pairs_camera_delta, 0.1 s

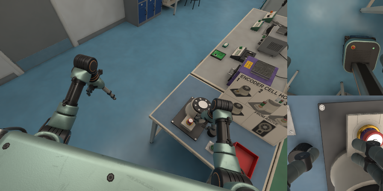R 361 182 789, 0 56 83, -74 -56 37, 46, tips 0 -32 145, 12 32 147, -12 31 146. L -238 -2 727, 0 55 83, 97 20 -13, 126, tips 0 75 145, 12 -74 147, -12 -74 147. Base. Camera 1664, 0 -55 -83

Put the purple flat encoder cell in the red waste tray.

R: position x=-40 y=-25 z=+15 rotation rx=-0.2 ry=-0.1 rz=+0.0 grip=-10 thumb thumb_x=+0 thumb_y=+7 thumb_z=-1 index index_x=+0 index_y=-6 index_z=-1 middle middle_x=+0 middle_y=-5 middle_z=-1 | L: position x=+0 y=-1 z=+1 | base forward=+0 left=+0 turn_left=+0.0
